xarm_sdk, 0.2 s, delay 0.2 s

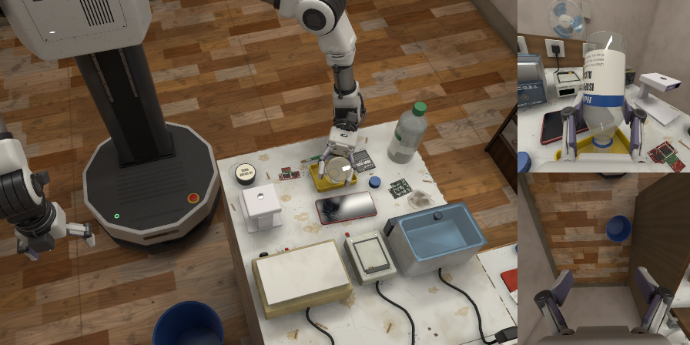R 661 -97 999, 0 0 -100, 0 100 0, 96. L 577 519 883, 87 -50 -1, -50 -87 7, 55. Camera 1108 192 1825, -53 13 -84, 26 97 -1
right.set_servo_cartesian([660.7, -96.7, 998.9, -179.9, -0.1, 180.0])
right.set_gripper_position(850)
left.set_servo_cartesian([576.9, 518.7, 882.7, 97.5, -86.0, 52.7])
left.set_gripper_position(489)

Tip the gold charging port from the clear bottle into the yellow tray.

right.set_servo_cartesian([660.5, -96.6, 999.0, -179.9, -0.1, 179.9])
left.set_servo_cartesian([575.8, 519.4, 883.4, 84.5, -85.8, 65.6])
left.set_gripper_position(407)
